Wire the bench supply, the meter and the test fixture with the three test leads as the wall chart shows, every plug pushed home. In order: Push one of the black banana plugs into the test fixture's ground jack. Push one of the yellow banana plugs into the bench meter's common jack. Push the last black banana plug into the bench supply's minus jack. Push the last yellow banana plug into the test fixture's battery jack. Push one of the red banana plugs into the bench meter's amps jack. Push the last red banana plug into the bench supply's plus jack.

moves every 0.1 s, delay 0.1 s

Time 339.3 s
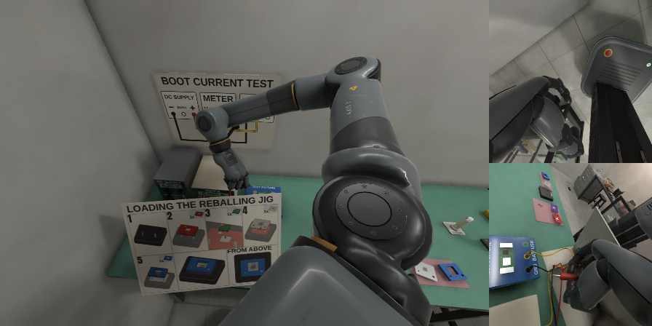C544 R488620346489599501566508426000t516534607i525556609m506545565r487542558e551538344 L449681200592540496539415537029t517485608i527423609m506456575r487460567e458603140 E457545

R451520493501493499500t502506497i500494497
R452523492502492498500t502507497m500501499
R454526492503492497500e443518496
R458526493504492497500e446517491
R474516496e468510493
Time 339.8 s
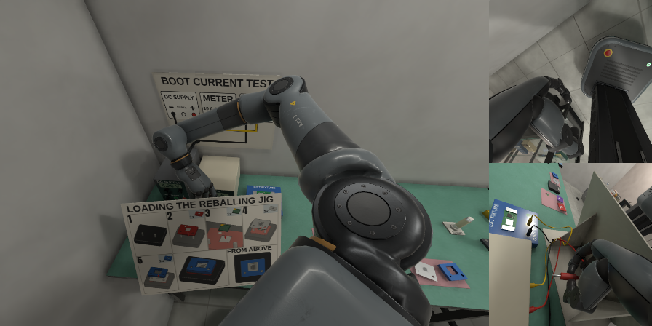C544 R461632341494600500577505436000t516534607i525556609m506545564r486542557e520549347 L449681200592540496539416537029t517485608i527423609m506456575r487460567e458603140 E457545

hold
R501500501501500501500
R503500501501500501500t502504499i500496498
Rt502502500i500497499
R499500500m500499501r500500501
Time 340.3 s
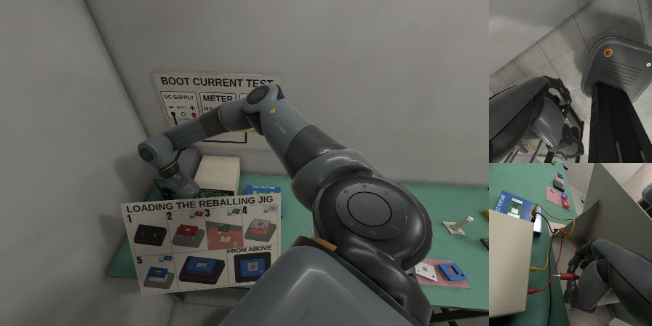C544 R454636340495600503579506439000t516534607i525556609m506545564r486542557e511551345 L449681200592540496539416537029t517485608i527423609m506456575r487460567e458603140 E457545

Rt501503499m500499502
Rr500499502
hold
hold
hold
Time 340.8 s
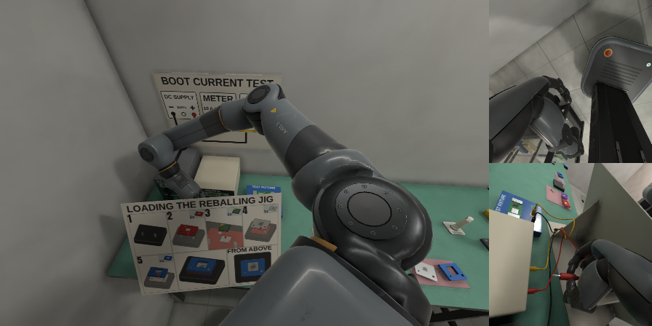C544 R454636340494600503579506439000t516534608i525556609m506544566r487542559e512551345 L449681200592540496538415537029t517485608i527423609m506456575r487460567e458603140 E457545

R493505500501498499500
R486511499503497499500
R480517499505496498500
R477520499506495498500
R478522500507495498500m500500501
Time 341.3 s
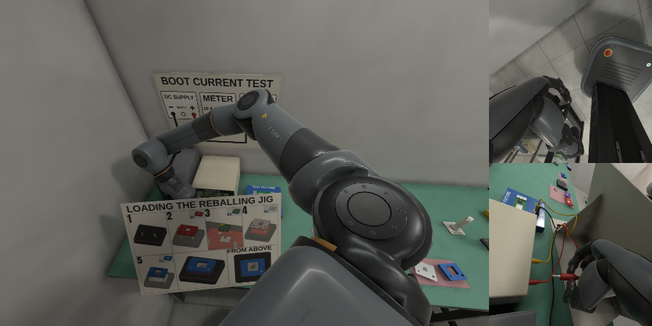C544 R449640340496600506582507443000t516534608i525556609m506544566r487541559e505554342 L449681200592540496539415537029t517485608i527423609m506456575r487460567e458603140 E457545

R480522503508495498500t502504498i500496497
R484521504510495498500t502505498i500495497m500500499r500501499
R487521505511495498500t502506498m500500498r500501498
R491519505513494497500t502506497i500494497
R495518505514492496500t502507497m500501498
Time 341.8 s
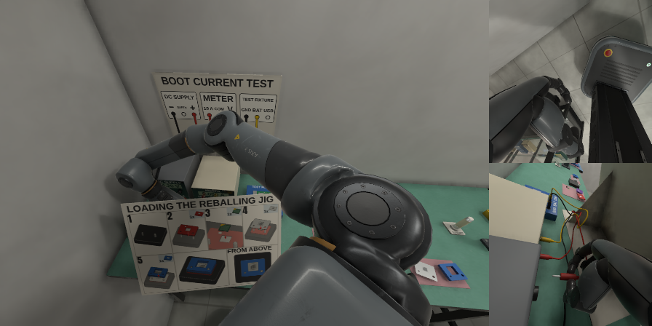C544 R439652342499598522587511452000t516534607i525556609m506544565r487542558e490562333 L449681200592540496539415537029t517485608i527423609m506456575r487460567e458603140 E457545

R497515506515491496500
R498514507515491496500
R497511507514491497500
R496509506513491498500
R496507505511493498500t502505498
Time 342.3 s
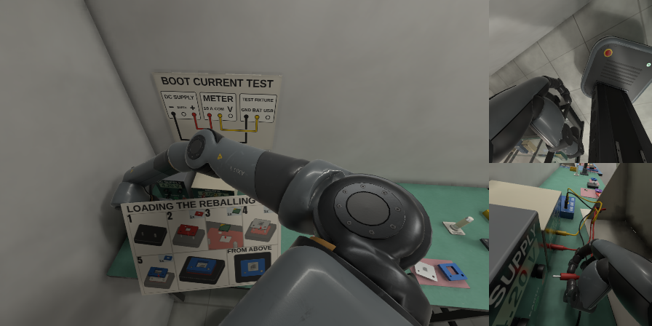C544 R437660346501588547594515470000t516534607i525556609m506545563r486542557e481567324 L449681200592540496539415537029t517485608i527423609m506456575r487460567e458603140 E457545

R497505504508495498500i500495497
R499502502504497499500t502502499i500497498
Rm500499502r500500501
Ri500497499
Rm500499502r500499502
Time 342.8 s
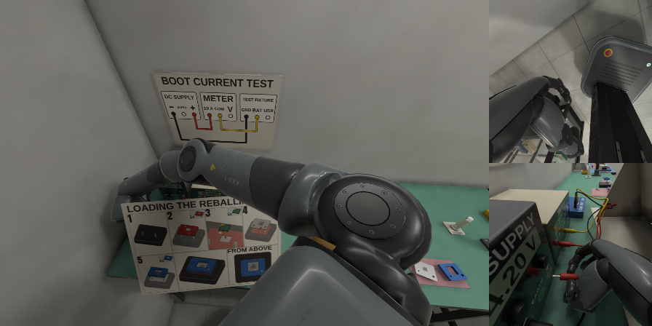C544 R436662348498582557597516480001t517534607i525556609m506545564r486542557e478569320 L449681200592540496538415537029t517485608i527423609m506456575r487460567e458603140 E457545

hold
hold
hold
hold
R502502501501499500500
R504503503502499500500
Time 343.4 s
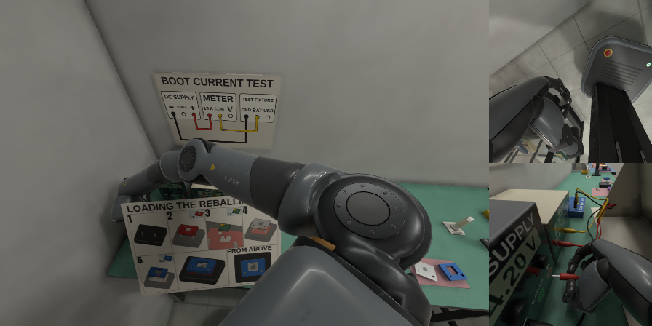C544 R436662348498582557597516480000t517533607i525556609m506544566r487542559e478568320 L449681200592540496538415537029t517485608i527423609m506456575r487460567e458603140 E457545

R505504503503499500500
R505503503
R503502503
R501501503
hold
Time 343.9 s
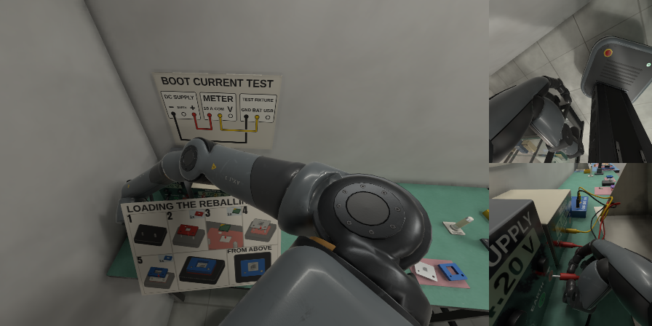C544 R438664350497580560597516482000t517533607i525556609m506544566r487542559e479569321 L449681200592540496538415537029t517485608i527423609m506456575r487460567e458603140 E457545

hold
hold
hold
hold
hold
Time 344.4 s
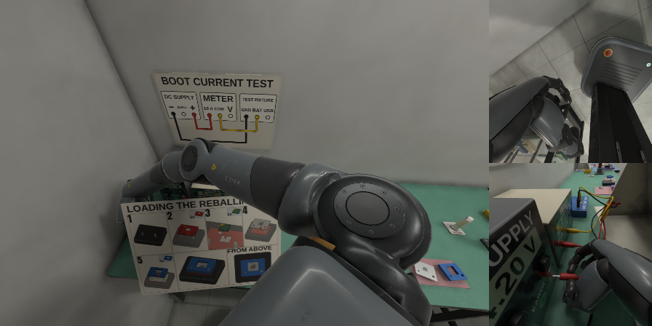C544 R438664350497580560597516482000t517533607i525556609m506544566r487542559e479569320 L449681200592540496538415537029t517485608i527423609m506456575r487460567e458603140 E457545

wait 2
R500499501
hold
R499498502
R499498502
hold
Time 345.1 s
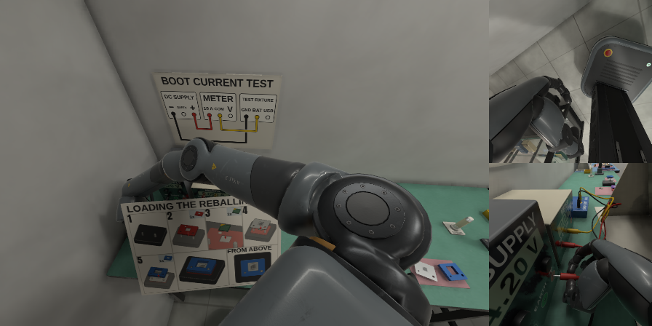C544 R438664351497580560597516482000t517534607i525556609m506544566r487542559e479569321 L449681200592540496538415537029t517485608i527423609m506456575r487460567e458603140 E457545

Rt501504499i500496498
Rt501505498i500495497r500501499
Rt501506498m500501499r500501498
R500499501t501506498i499494497m500501498
R499498501499504503500t502507497i500493496
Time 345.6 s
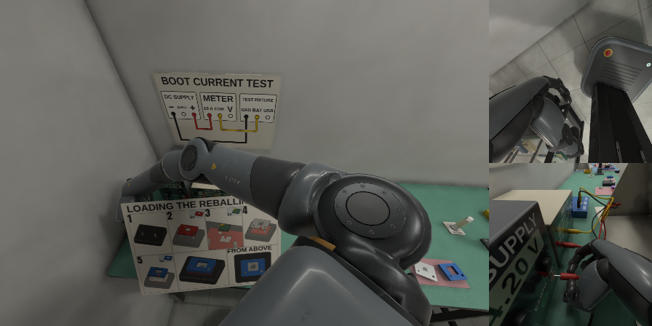C544 R438663351497580560597516482000t517534607i525556609m506545565r487542558e479569321 L449681200592540496538415537029t517485608i527423609m506456575r487460567e458603140 E457545

R498496500498508506500r500500499
R497495501497509507500
R497495502496509507500
R497495502496509507500
R498496502497508506500
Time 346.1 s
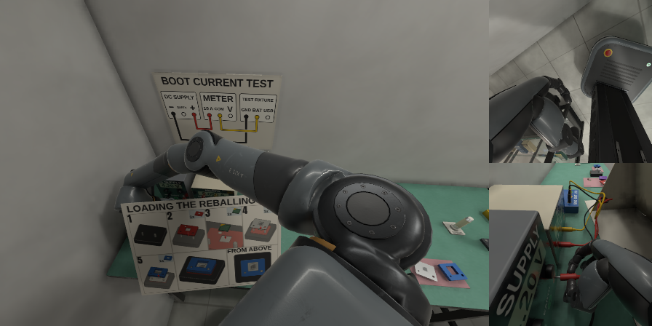C544 R436661351497583556591525468000t516535607i525556609m506545564r486542557e481567324 L449681200592540496538415537029t517485608i527423609m506456575r487460567e458603140 E457545

R499497502498505504500
hold
hold
R500500501
hold
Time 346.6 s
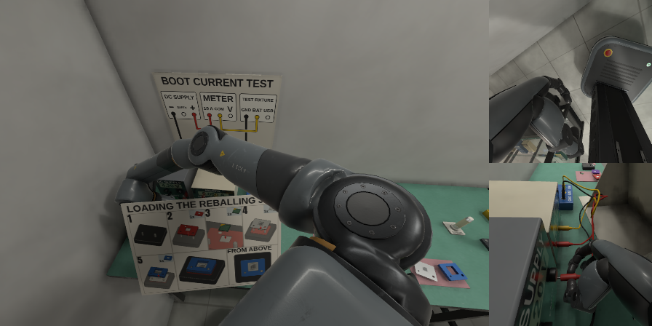C544 R436660351496584554588529461000t516535607i525556609m506545564r486542557e483566326 L449681200592540496538415537029t517485608i527423609m506456575r487460567e458603140 E457545

hold
hold
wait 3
R499501501
R499501502
R500500503
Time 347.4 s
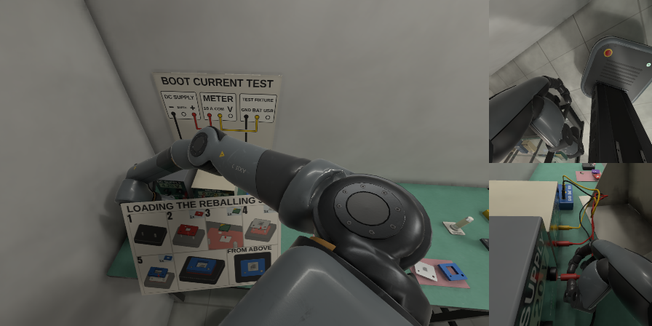C544 R436661351496584554588529461000t516535607i525556608m506545564r486542557e483566326 L449681200592540496538415537029t517485608i527423609m506456575r487460567e458603140 E457545

R501500505
R501500506
hold
R500500504
hold
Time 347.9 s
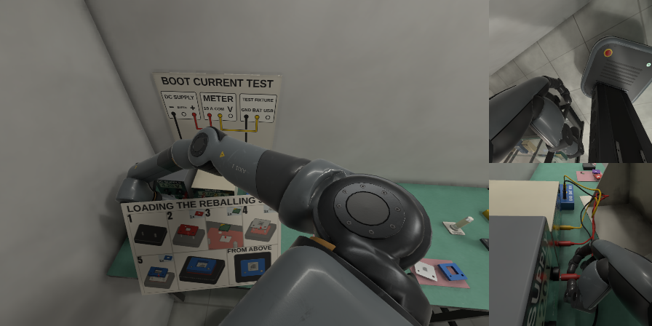C544 R436661352496584554588529461000t516535607i525556608m506545564r486542557e483566326 L449681200592540496538415537029t517485608i527423609m506456575r487460567e458603141 E457545

hold
R500500502t502506498i499493497
R500500500t502503499i500497498m500499502r500500502
R500501496t501498500i500503500m500500506r500498506
R501502492t502494500i501507500m500499510r500499506
R502503487i501507500r500499506
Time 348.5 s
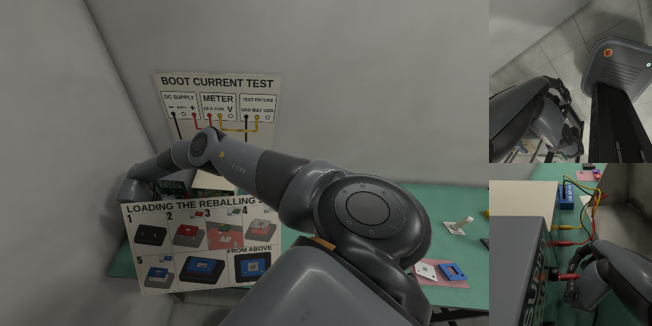C544 R436661351496584554588529461002t517533607i525559609m506544568r487541561e483566326 L449681200592540496538415537029t517485608i527423609m506456575r487460567e458603140 E457545

R502503486m500500507r500499505
R501503491m500501505
Rm500501504
hold
hold
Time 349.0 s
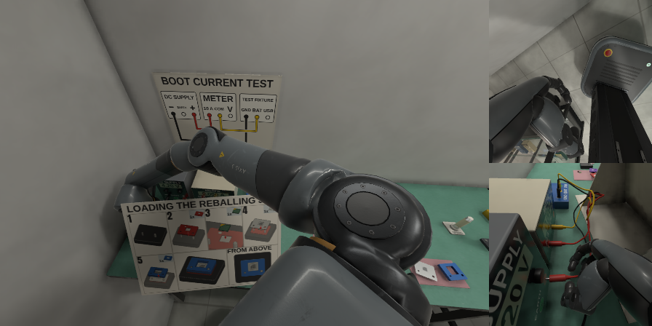C544 R436662347496584554588529461009t518529607i526564609m506544577r487540566e483566326 L449681200592540496538415537029t517485608i527423609m506456575r487460567e458603140 E457545

Rt500503500i500497500m500500499
R500500499t499504500i499495500m500500498
Rm500500498
Rt500502501i500495500
Ri499495500
Rt500502500i499495500
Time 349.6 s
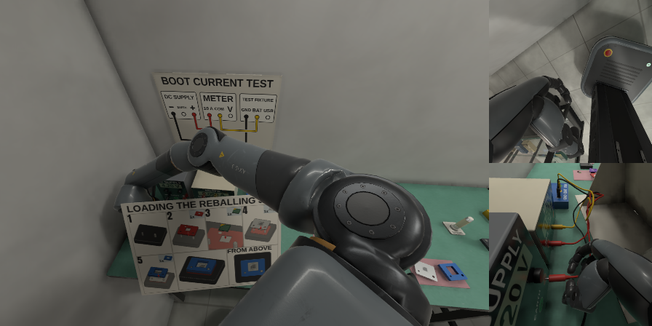C544 R436662347496584554588529461003t517533607i525559609m506544575r487540566e483566326 L449681200592540496538415537029t517485608i527423609m506456575r487460567e458603140 E457545

Rt500503500i500495500
Rt500504500i500495500
Rt500504500i500495500
Rt500501499i500498499
Rt501505497i500495497m500500498r500500499
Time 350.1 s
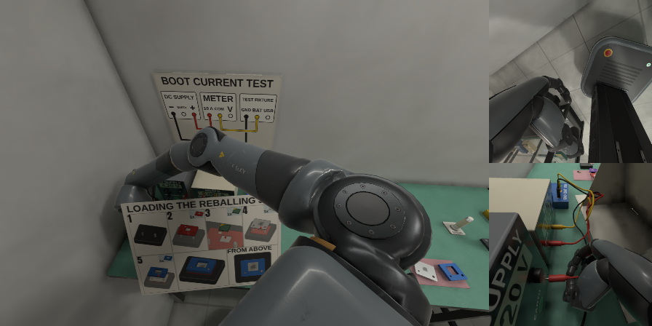C544 R436662347496584554588529461000t517535608i524552610m506544575r487540566e483566326 L449681200592540496538415537029t517485608i527423609m506456575r487460567e458603140 E457545

Rt501509496i499492495m500500497r500500497
Rt501510496i499491495m500500497
Rm500500497r500500497
Rt502509496m500500497r500500497
R500500501i499492495m500500497r500500497
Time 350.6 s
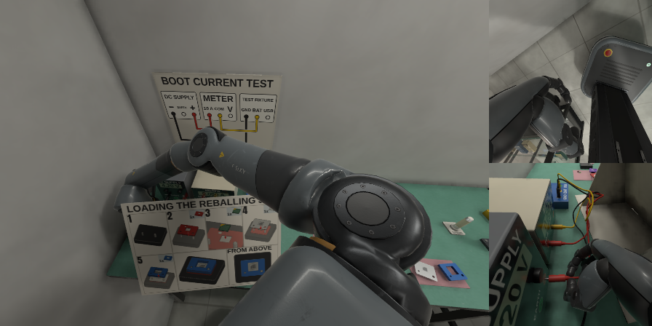C544 R436662347496584554588529461000t517536607i524551609m506544572r487540563e483566326 L449681200592540496538415537029t517485608i527423609m506456575r487460567e458603140 E457545

R500500502t502510496m500500497r500500497
R501500504i499491494m500500497r500500497
R501500507m500500497
R501500509m500500497r500501498
R501499511
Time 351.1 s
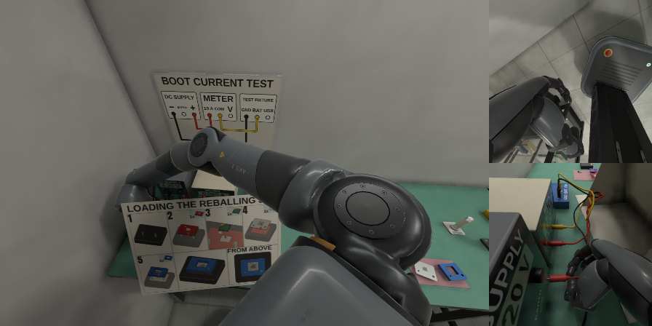C544 R436662348496584554588528461000t516537607i524551609m506544567r487540559e483566326 L449681200592540496538415537029t517485608i527423609m506456575r487460567e458603141 E457545

R501500513t503509496m500501498r500501499
R501500514
R502499512r500501499
R502499512
hold
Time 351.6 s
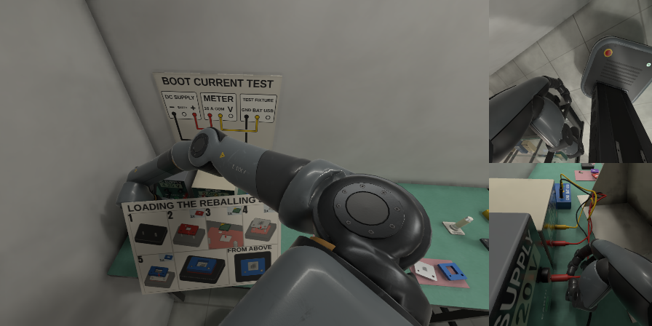C544 R437662350497584554588528461000t514538606i524551608m506545564r487541557e483566327 L449682201592540496538415537029t517485608i527423609m506456575r487460567e458603141 E457545

R501501509
hold
hold
R500501504
R500501500
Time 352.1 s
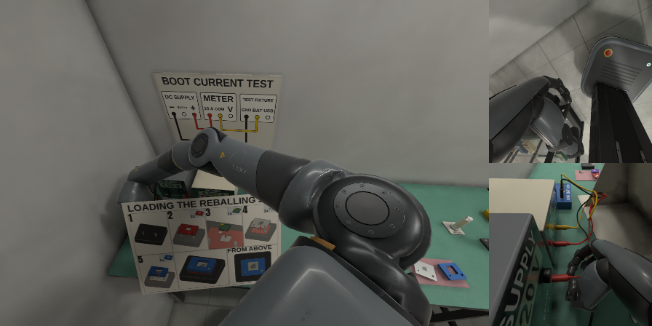C544 R437662350497584554588528461000t514538606i524551608m506545564r487542557e483567327 L449682201592540496538415537029t517485608i527423609m506456575r487460567e458603141 E457545

R500500500
R500500500
R501500500
hold
R500500500
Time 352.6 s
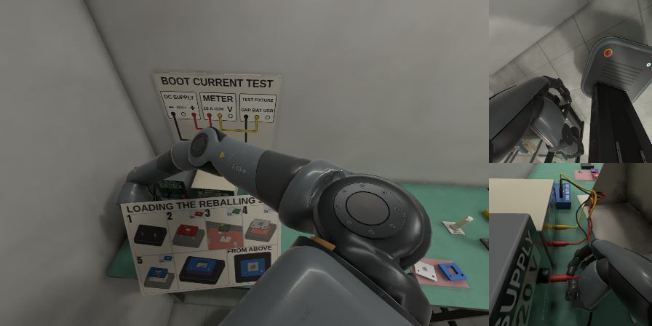C544 R437662349496584554588529461000t515538607i524551609m506545564r487542557e483566326 L449681200592540496538415537029t517485608i527423609m506456575r487460567e458603141 E457545

hold
Rm500500499r500501500
Rt503504498i500497497m500499502r500500502
Rt503495501i501507499m500500506r500499505
Rt502490501i501514500m500498508r500498509
R501500500t501490502i501514501m500499508r500498507
Rt501493500i501508501m500500507r500499505
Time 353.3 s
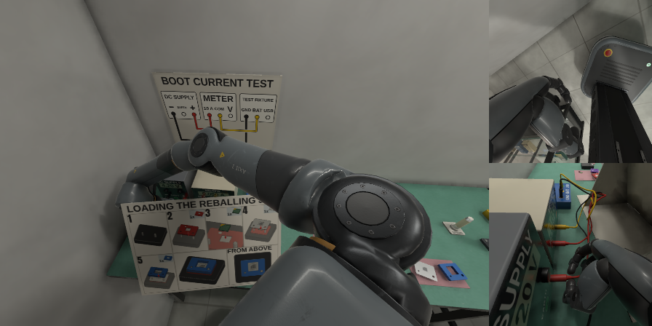C544 R436662349497584554588528461005t517531607i525561608m506544571r487540564e483566326 L449681200592540496538415537029t517485608i527423609m506456575r487460567e458603140 E457545

Rt500498500m500501506r500500502
hold
hold
R500497499
R501494497
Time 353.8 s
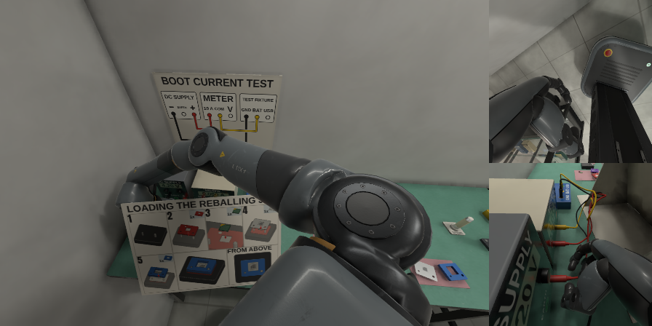C544 R437662349496584554588529461011t517527608i526566609m506544577r487540567e483566326 L449681200592540496538415537029t517485608i527423609m506456575r487460567e458603140 E457545

R501489494m500500499
R501484492500500498500m500500498
R502483491500501493500m500500498
R503485491499501489500m500500498
R502489493499500489500
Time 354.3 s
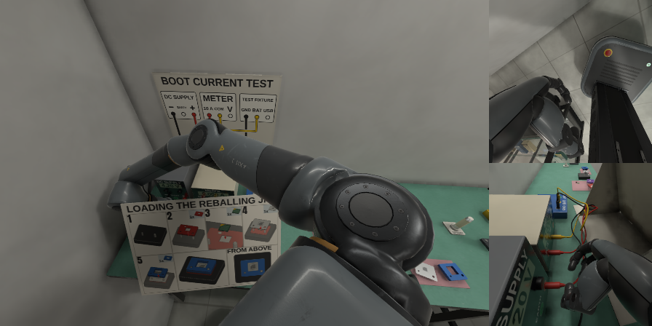C544 R438655345502584554589522461012t517527608i526566609m506544576r487540567e483562327 L449681200592540496538415537029t517485608i527423609m506456575r487460567e458603140 E457545

R501493496499500491500
R501497498
hold
hold
hold
R502486503497500502500
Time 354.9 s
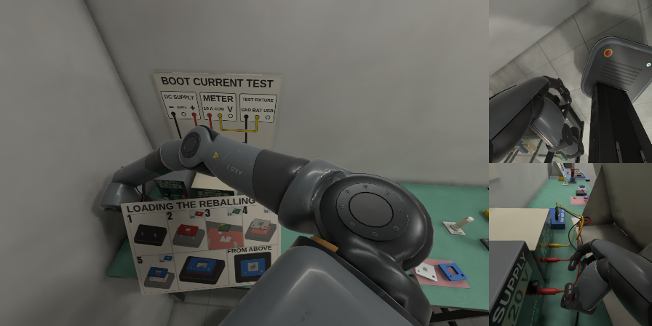C544 R438652343511584553591513461012t517527608i526566609m506544575r487540567e480563323 L449681200592540496538415537029t517485608i527423609m506456575r487460567e458603140 E457545

R505471506493501505500
R507460507491501507500
R508455506491500508500
R508451507493498508500
R510451508497497507500e530461516
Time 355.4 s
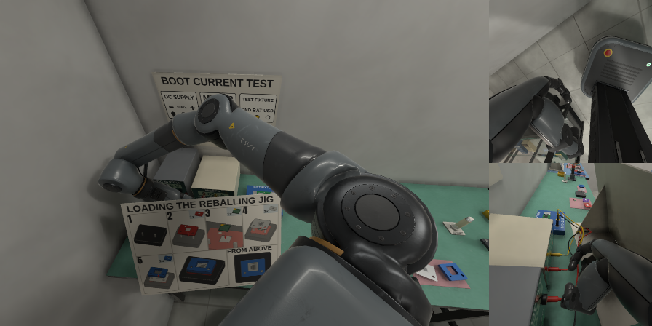C544 R441637345503590543590517459012t517527608i526566609m506544575r487540567e490549334 L449681200592540496538415537029t517485608i527423609m506456575r487460567e458603140 E457545

R512453509501497505500e527463510
R515454508503497502500
R517455499503497501500
R517457489502498500500
R516459480501500499500
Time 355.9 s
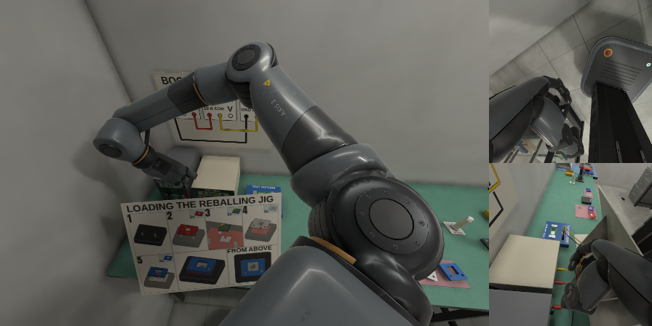C544 R448610349492590543590525465012t517527608i526566609m506544575r487540567e506530340 L449681200592540496538415537029t517485608i527423609m506456575r487460567e458603140 E457545

R515461474499502497500
R513464474498503493500e503482494
R510467476497504489500e493478488
R507474481497504488500e488479486
R505481487498503490500e488483487
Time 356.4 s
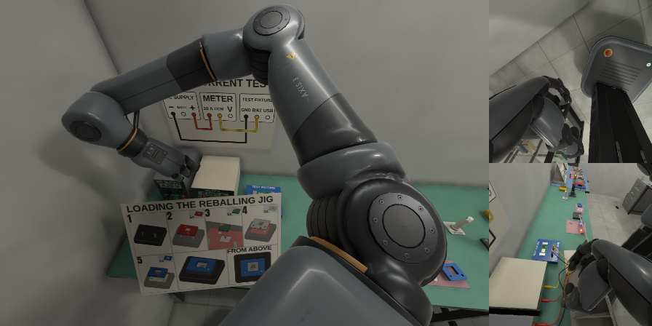C544 R456590336500591542591517462012t517527608i526566609m506544575r487540567e511518337 L449681200592540496538415537029t517485608i527423609m506456575r487460567e458603140 E457545

R503490494499502494500e492491492
hold
hold
hold
hold
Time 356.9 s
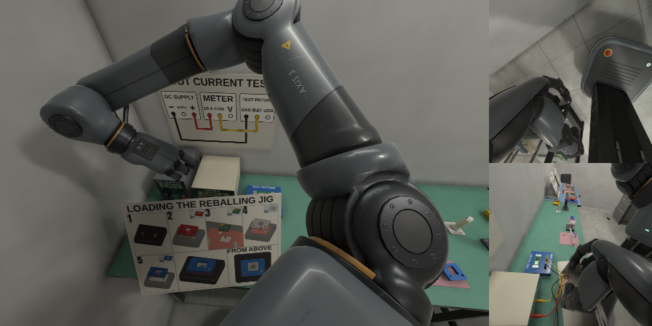C544 R458584333510591540591508459012t517527608i526566609m506544575r487540567e508513334 L449681200592540496538415537029t517485608i527423609m506456575r487460567e458603140 E457545

hold
hold
R500500500
hold
hold
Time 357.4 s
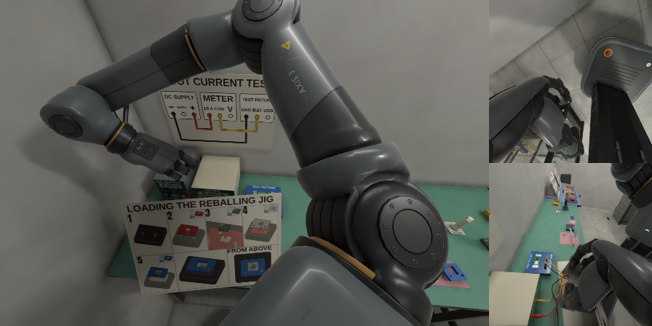C544 R458584333510591540591508459012t517527608i526566609m506544575r487540567e508513334 L449681200592540496538415537029t517485608i527423609m506456575r487460567e458603140 E457545

hold
hold
hold
hold
hold
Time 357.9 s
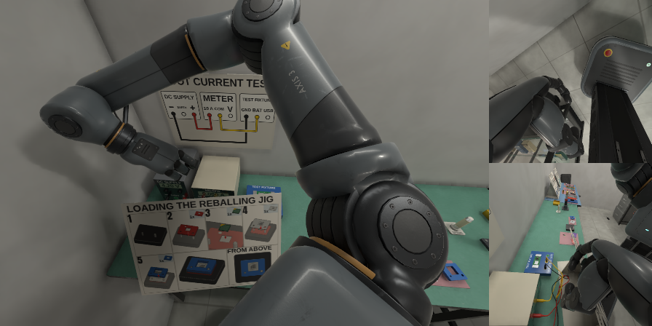C544 R458585333510591540591508459012t517527608i526566609m506544575r487540567e508513334 L449681200592540496538415537029t517485608i527423609m506456575r487460567e458603140 E457545

done
